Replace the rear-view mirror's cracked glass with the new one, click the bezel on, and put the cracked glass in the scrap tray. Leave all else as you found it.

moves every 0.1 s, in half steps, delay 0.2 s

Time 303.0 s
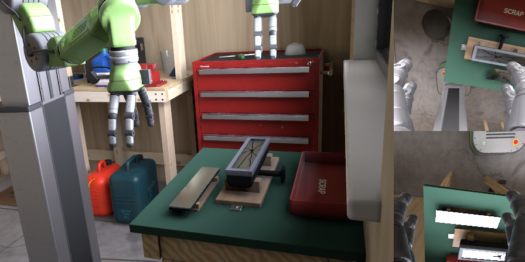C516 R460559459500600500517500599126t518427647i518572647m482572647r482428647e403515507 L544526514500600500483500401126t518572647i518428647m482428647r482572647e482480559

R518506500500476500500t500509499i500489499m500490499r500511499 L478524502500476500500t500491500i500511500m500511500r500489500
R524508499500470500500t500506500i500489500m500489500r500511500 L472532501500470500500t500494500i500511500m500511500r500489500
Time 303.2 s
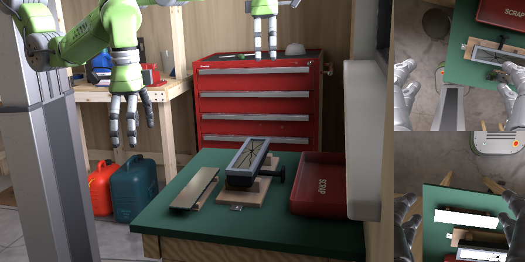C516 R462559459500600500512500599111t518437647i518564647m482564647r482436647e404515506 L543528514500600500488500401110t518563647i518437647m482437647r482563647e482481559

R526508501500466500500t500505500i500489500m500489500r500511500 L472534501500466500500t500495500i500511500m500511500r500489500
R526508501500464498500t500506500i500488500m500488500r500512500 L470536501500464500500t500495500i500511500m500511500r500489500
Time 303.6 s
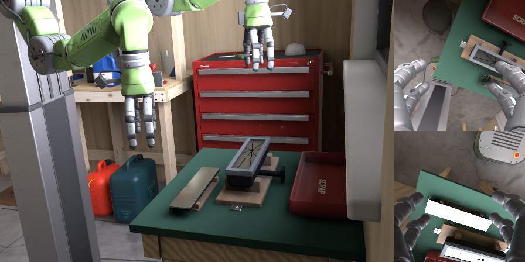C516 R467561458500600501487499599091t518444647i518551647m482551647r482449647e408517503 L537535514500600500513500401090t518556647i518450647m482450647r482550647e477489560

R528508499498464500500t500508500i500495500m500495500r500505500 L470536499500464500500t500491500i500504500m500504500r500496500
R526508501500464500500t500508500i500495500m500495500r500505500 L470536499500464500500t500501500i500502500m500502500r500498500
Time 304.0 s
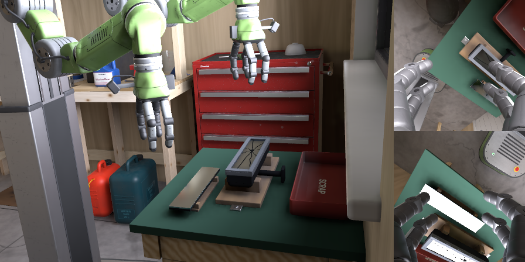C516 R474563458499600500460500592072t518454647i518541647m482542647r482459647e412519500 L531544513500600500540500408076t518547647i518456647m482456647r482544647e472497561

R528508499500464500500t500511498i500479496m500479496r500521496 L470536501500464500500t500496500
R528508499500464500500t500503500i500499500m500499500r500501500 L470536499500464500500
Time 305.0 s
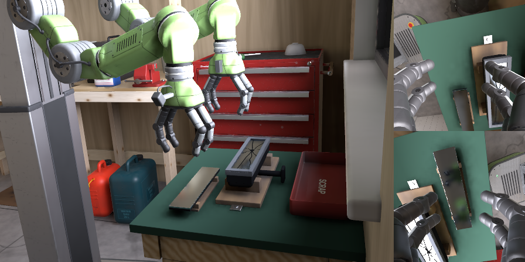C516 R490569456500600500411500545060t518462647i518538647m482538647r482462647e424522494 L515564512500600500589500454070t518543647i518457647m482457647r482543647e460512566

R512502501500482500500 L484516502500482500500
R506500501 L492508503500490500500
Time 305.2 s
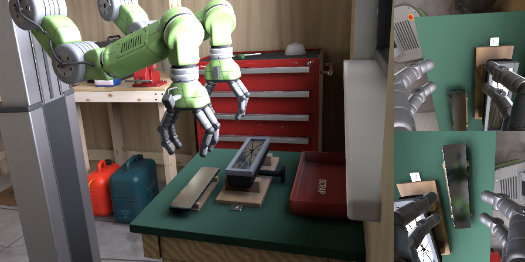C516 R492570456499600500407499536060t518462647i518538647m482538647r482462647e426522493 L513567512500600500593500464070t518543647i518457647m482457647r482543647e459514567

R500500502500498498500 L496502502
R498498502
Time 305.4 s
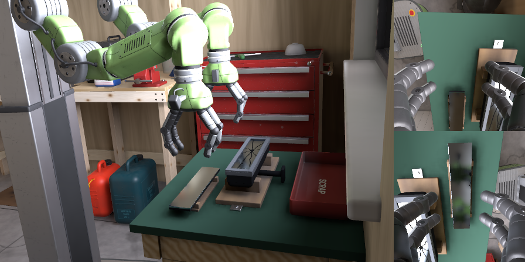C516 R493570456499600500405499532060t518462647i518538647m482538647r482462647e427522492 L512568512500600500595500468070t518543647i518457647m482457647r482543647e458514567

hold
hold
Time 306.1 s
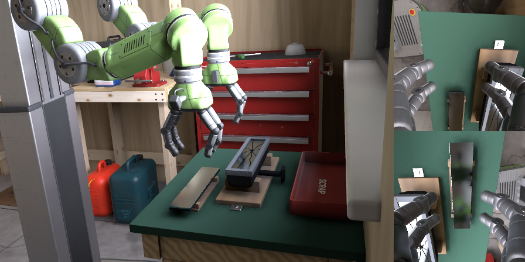C516 R493570456500600500405500532060t518462647i518538647m482538647r482462647e426522493 L512568512500600500595500468070t518543647i518457647m482457647r482543647e458515567

hold
hold
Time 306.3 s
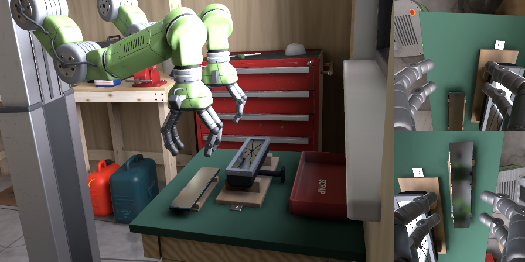C516 R493570456500600500405500532060t518462647i518538647m482538647r482462647e426522493 L512568512500600500595500468070t518543647i518457647m482457647r482543647e458515567

L498498502 B501499500
B507493500
B518482500
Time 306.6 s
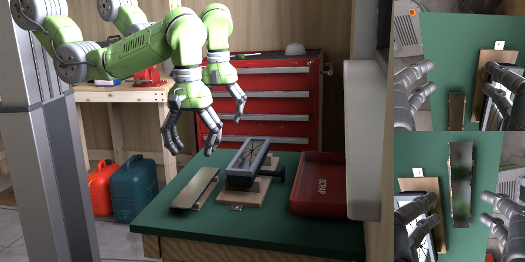C516 R493570456500600500405500532060t518462647i518538647m482538647r482462647e426522493 L512568512500600500595500468070t518543647i518457647m482457647r482543647e458515567

B528471500
R507508489 B535464500
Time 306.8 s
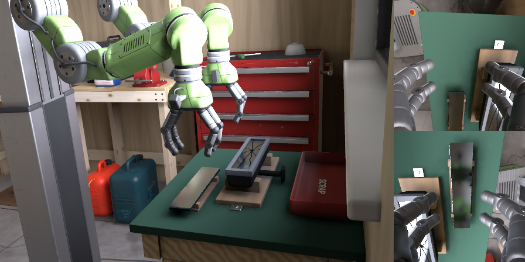C516 R494569455500600500405500532060t518462647i518538647m482538647r482462647e429522489 L513567511501600500595499468070t518543647i518457647m482457647r482543647e461515563

B537462500
B534465501
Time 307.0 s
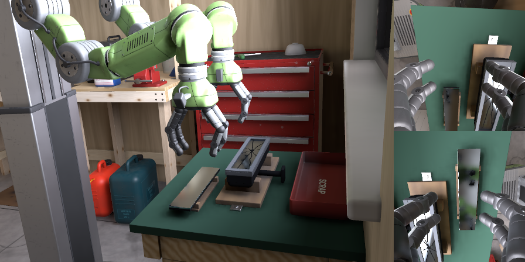C516 R499569447501600499405501532060t518462647i518538647m482538647r482462647e435522480 L518567504501600499595499468070t518543647i518457647m482457647r482543647e467514554

B526473501
B515484500
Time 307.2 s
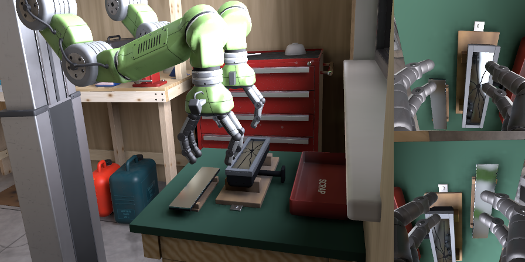C516 R507571435500600500405500532060t518462647i518538647m482538647r482462647e442522471 L526568492500600500595500468070t518543647i518457647m482457647r482543647e473514545

hold
hold
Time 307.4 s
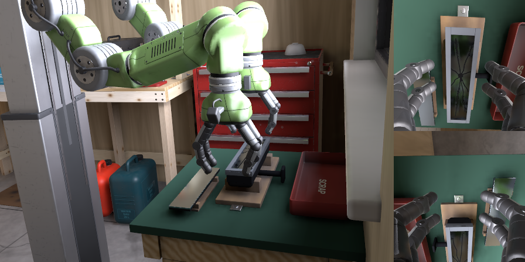C516 R512571428499600501405499532060t518462647i518538647m482538647r482462647e444522466 L531569484500600501595501468070t518543647i518457647m482457647r482543647e475515541

hold
hold
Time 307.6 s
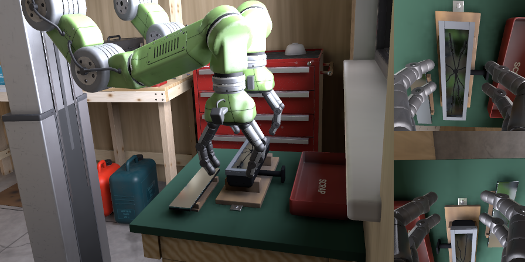C516 R511570429500600500405500532060t518462647i518538647m482538647r482462647e443522467 L530568485500600500595500468070t518543647i518457647m482457647r482543647e475515541

hold
hold
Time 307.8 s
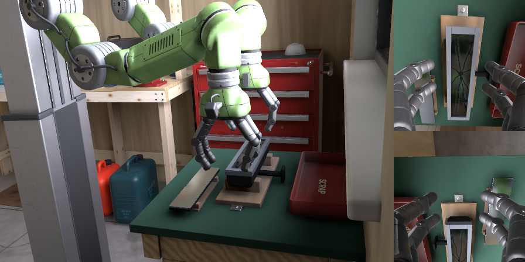C516 R510569431501600500405501532060t518462647i518538647m482538647r482462647e444522466 L529567488501600499595499468070t518543647i518457647m482457647r482543647e475515541

hold
hold
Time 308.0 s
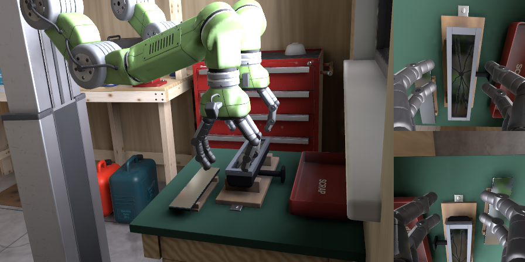C516 R511570430500600500405500532060t518462647i518538647m482538647r482462647e444522466 L530568486500600500595500468070t518543647i518457647m482457647r482543647e476514540

hold
hold
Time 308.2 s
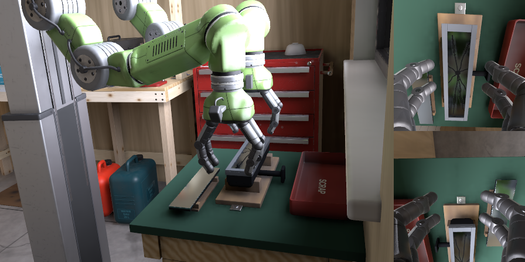C516 R512571429500600501405500532060t518462647i518538647m482538647r482462647e444522466 L531568485500600500595500468070t518543647i518457647m482457647r482543647e476515540

R498498502 L495504492
L492516479
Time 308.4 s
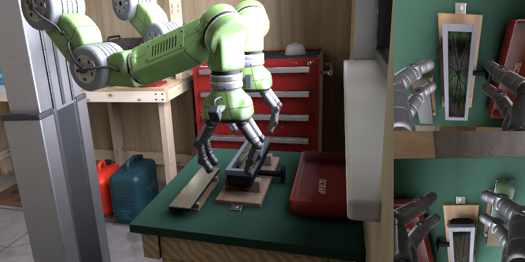C516 R511570430500600500405500532060t518462647i518538647m482538647r482462647e444522466 L530568486500600500595500468070t518543647i518457647m482457647r482543647e476515541

L486528463500502500500
L481536454
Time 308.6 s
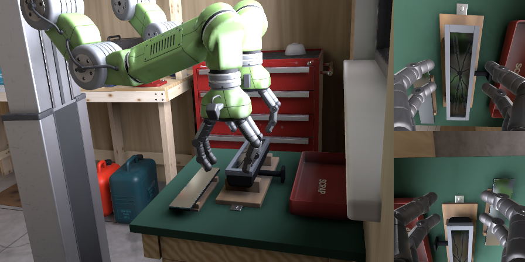C516 R511570430500600500405500532060t518462647i518538647m482538647r482462647e444522466 L529569485500600500595500468070t518543647i518457647m482457647r482543647e476514539

L482538464
L486536479
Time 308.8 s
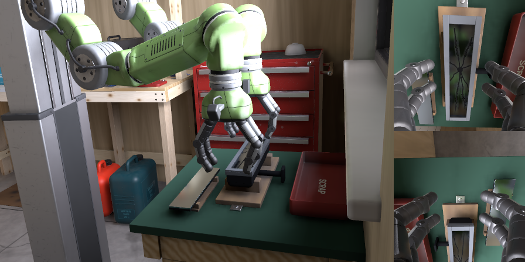C516 R511570429500600500405500532060t518462647i518538647m482538647r482462647e444522466 L528573480500600500595500467070t518543647i518457647m482457647r482543647e476514536

L491530495
L496522500t500497500i500503500m500503500r500497500
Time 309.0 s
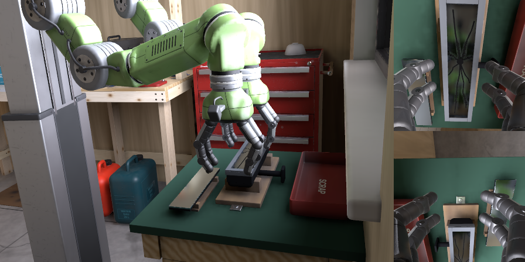C516 R511570429500600500405500532060t518462647i518538647m482538647r482462647e444522466 L526577476500600501595500467070t518543647i518457647m482457647r482543647e476513535

L498514502t500495500i500505500m500505500r500495500
L500506502t500495500
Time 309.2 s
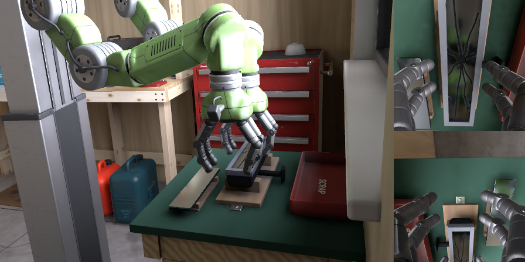C516 R511570430500600500405500532060t518462647i518538647m482538647r482462647e444522466 L526580476500600500594500467070t518543647i518457647m482457647r482543647e476514535

Lt500495500i500505500m500505500r500495500
Lt500501500i500505500m500505500r500495500
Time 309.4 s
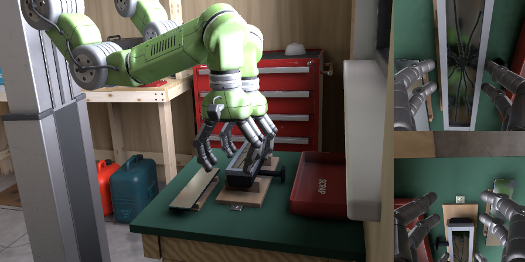C516 R511570430500600500405500532060t518462647i518538647m482538647r482462647e444522466 L526582476500600500595500467064t518540647i518460647m482460647r482540647e476514535

Lt500501500i500505500m500505500r500495500
Li500505500m500505500r500500499
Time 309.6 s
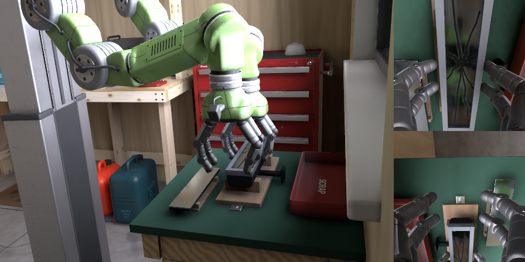C516 R511570429500600500405500532060t518462647i518538647m482538647r482462647e444522466 L526582476500600500595500467060t518538647i518462647m482462647r482538647e476514535

Li500505500m500501500
Lt500484497i500522494m500522494r500477495
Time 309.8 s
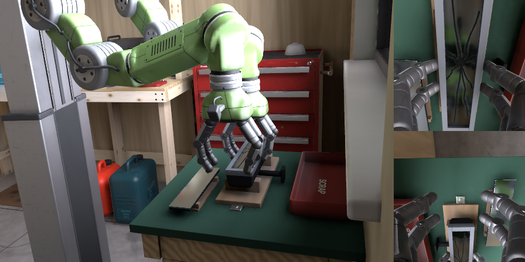C516 R511570429500600500405500532060t518462647i518538647m482538647r482462647e444522466 L526582476500600500595500467059t518540647i518464647m482464647r482538647e476514535

L498498502t500468491i500542483m500543483r500454484
Lt500456482i500555468m500555468r500441469
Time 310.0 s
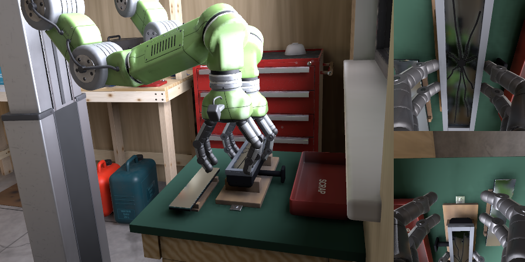C516 R511570430500600500405500532060t518462647i518538647m482538647r482462647e444522466 L526582476500600500595500467058t518540647i518466647m482465647r482539646e476514535

Lt500458483i500554469m500554469r500442470
hold
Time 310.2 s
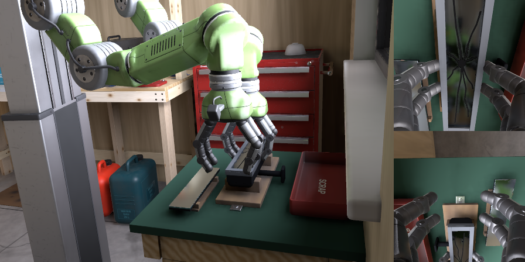C516 R511570429500600500405500532060t518462647i518538647m482538647r482462647e444522466 L526582476500600500595500467053t518537646i518468646m482467646r482537646e476514535

hold
L496494502
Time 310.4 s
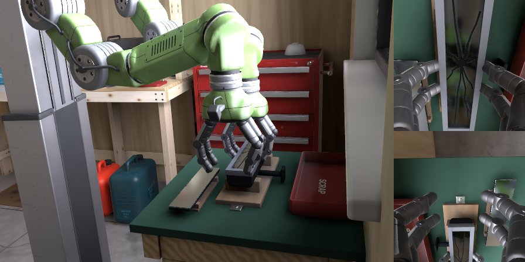C516 R511570429500600500405500532060t518462647i518538647m482538647r482462647e444522466 L526582476500600500595500467053t518536646i518468646m482467646r482536646e476514535

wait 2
L496488502
L496482502
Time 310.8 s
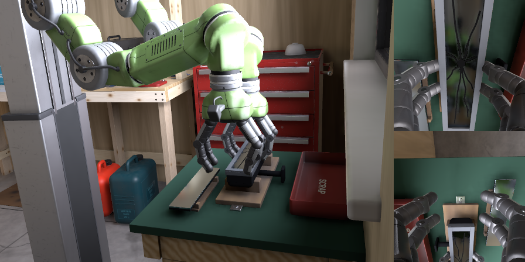C516 R511570429500600500405500532060t518462647i518538647m482538647r482462647e444522466 L526582476500600500595500467053t518536646i518468646m482467646r482536646e476514535

L496480502
L498478504
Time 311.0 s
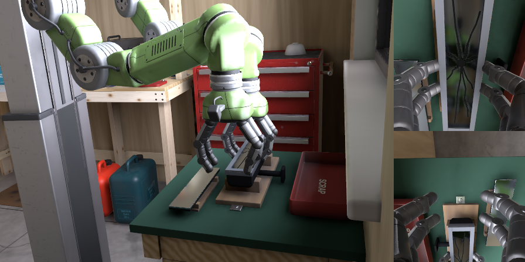C516 R511570429500600500405500532060t518462647i518538647m482538647r482462647e444522466 L526581475500600500595500467053t518536646i518467646m482467646r482536646e476514535

L503464510
L506456521
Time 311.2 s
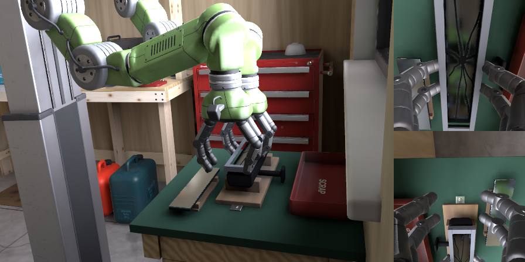C516 R511570430500600500405500532060t518462647i518538647m482538647r482462647e444522466 L525579476500600500595500467053t518536646i518467646m482467646r482536646e475514535

L515466549
R498498504 L525484576
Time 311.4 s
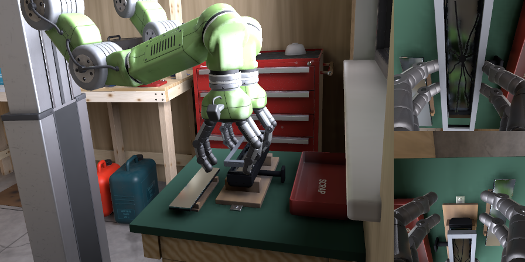C516 R511570429500600500405500532060t518462647i518538647m482538647r482462647e444522466 L526574477501600500595499467053t518536646i518467646m482467646r482536646e475514536

R502498516 L531494595
R508498531 L534496603
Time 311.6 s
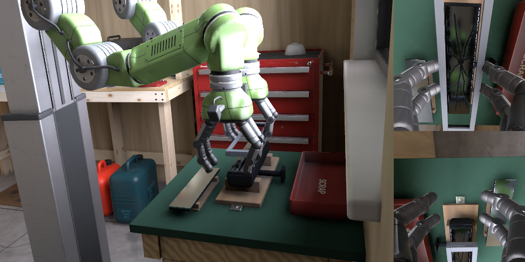C516 R511570429500600500405500532060t518462647i518538647m482538647r482462647e444522466 L528571483501600500595499467053t518536646i518467646m482467646r482536646e475516541

R514502557 L536498605
R523504578 L536498605
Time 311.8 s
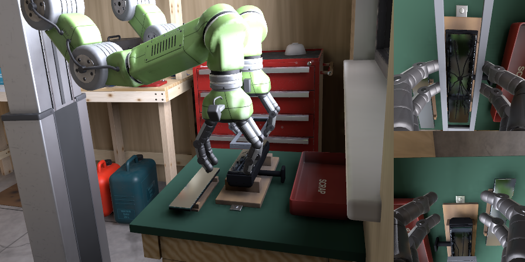C516 R512570431500600500405500532060t518462647i518538647m482538647r482462647e444522467 L532571493500600499595499467053t518536646i518467646m482467646r482536646e474518547

R526504592 L536498605
R529506597500502500500 L534496603
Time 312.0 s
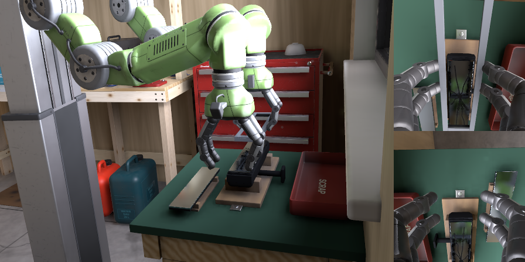C516 R514571438500600500405500532060t518462647i518538647m482538647r482462647e444522469 L536571504500600499595499467053t518536646i518467646m482467646r482536646e474519552

R527506596 L531498599
R526504586 L530498589
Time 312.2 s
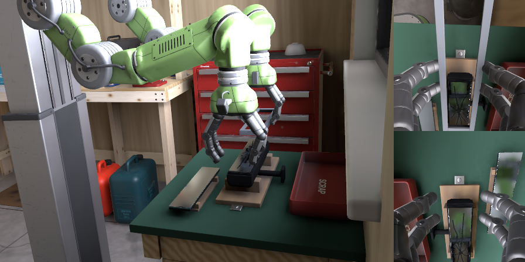C516 R517571448500600500405500532060t518462647i518538647m482538647r482462647e444522471 L540571516500600499595500467053t518536646i518467646m482467646r482536646e474520556

R519502564 L521498566
R510502539 L512498539
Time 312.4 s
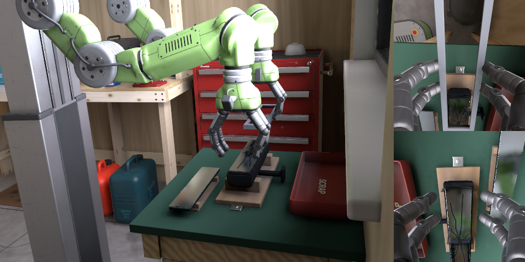C516 R520572459500600499406500533060t518462647i518538647m482538647r482462647e445522473 L543570526500600499595500467053t518536646i518467646m482467646r482536646e474520560

R502500518 L504498518
hold
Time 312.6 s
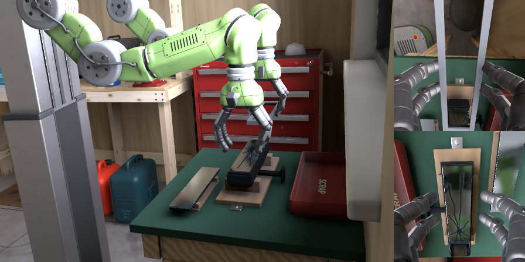C516 R522572465500600499406500533060t518462647i518538647m482538647r482462647e446521474 L545570532500600499595500467053t518536646i518467646m482467646r482536646e474520561

hold
hold
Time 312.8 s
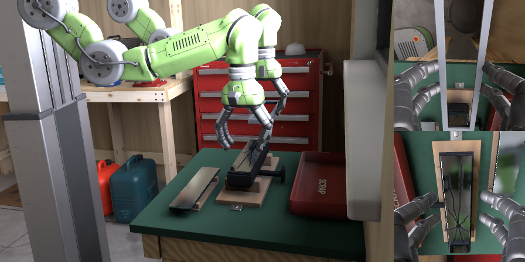C516 R522572466500600499406500533060t518462647i518538647m482538647r482462647e446521474 L546570534500600500595500467053t518536646i518467646m482467646r482536646e475520561

hold
hold
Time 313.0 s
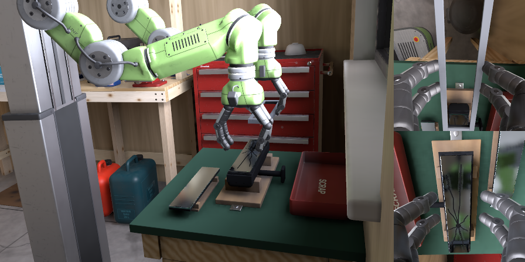C516 R522572466500600500406500533060t518462647i518538647m482538647r482462647e446521474 L546570534500600500595500467053t518536646i518467646m482467646r482536646e474520561

R500500500 L500500500
R500500498
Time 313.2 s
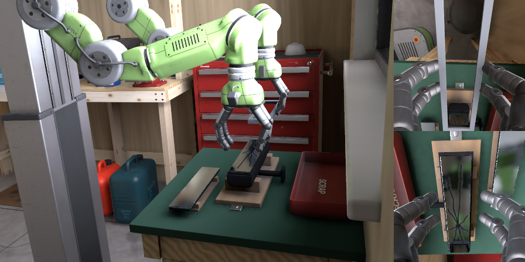C516 R522572466500600500406500533060t518462647i518538647m482538647r482462647e446521474 L546570534500600500595500467053t518536646i518467646m482467646r482536646e475520561

hold
L498500500
